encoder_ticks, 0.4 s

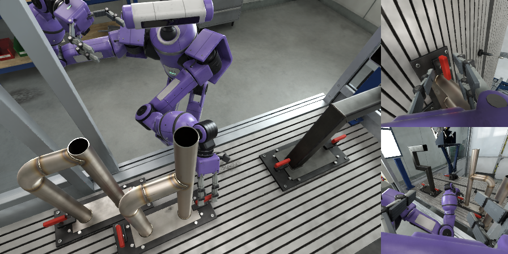R joints 85 69 9 121 -56 71 22, 390 -55 483, 13 96 -26, 94 -20 -28, 128. L joints 95 -14 72 123 132 96 62, 600 367 84, 53 25 -81, 59 59 56, 54. Torso joints 444. Camera 869 397 878, -55 -19 -81, -37 93 3
3018,2832,2149,3427,1414,2855,2294,128,3126,1888,2866,3442,3549,3146,2755,54,444

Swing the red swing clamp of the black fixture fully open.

3017,2831,2150,3427,1414,2854,2293,128,3111,1888,2878,3419,3573,3119,2768,54,444
